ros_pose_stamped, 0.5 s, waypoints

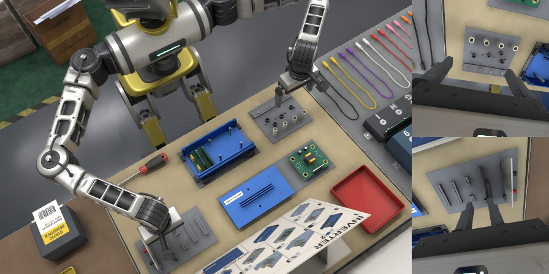R 524 -248 79, -1 0 -100, 4 -100 0, 30. L 345 305 121, 0 0 -100, 0 -100 0, 110. Base. Camera 835 -209 1155, -43 17 -89, 48 87 -7
right_pose: {position: {x: 0.5245, y: -0.2476, z: 0.0792}, orientation: {x: -1.000, y: -0.020, z: 0.004, w: 0.002}}
right_gripper: {position: 0.0300}
left_pose: {position: {x: 0.3453, y: 0.3052, z: 0.1210}, orientation: {x: 1.000, y: 0.000, z: 0.000, w: 0.000}}
left_gripper: {position: 0.1100}
base: {forward: 0.0000, left: 0.0000, turn_left: 0.000}

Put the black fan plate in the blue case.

right_pose: {position: {x: 0.5404, y: -0.2668, z: 0.0784}, orientation: {x: -1.000, y: -0.020, z: 0.002, w: 0.000}}
left_pose: {position: {x: 0.3455, y: 0.3052, z: 0.1213}, orientation: {x: 1.000, y: 0.000, z: 0.000, w: 0.000}}
